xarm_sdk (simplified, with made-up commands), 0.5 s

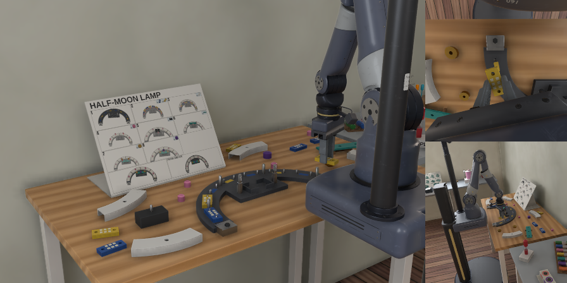R 308 -54 78, 0 -1 -100, -29 96 -1, 25. Base. Camera -697 984 612, 80 -51 -32, -55 -84 -1
arm.set_servo_cartesian([308.0, -54.4, 78.4, -179.5, -0.1, -162.9])
arm.set_gripper_position(194)
base.move(0.0, 0.0, 0.0)

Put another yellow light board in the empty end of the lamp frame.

arm.set_servo_cartesian([292.2, -47.7, 50.8, -179.8, -0.4, -168.2])
arm.set_gripper_position(174)
base.move(0.2, -0.2, 0.0)
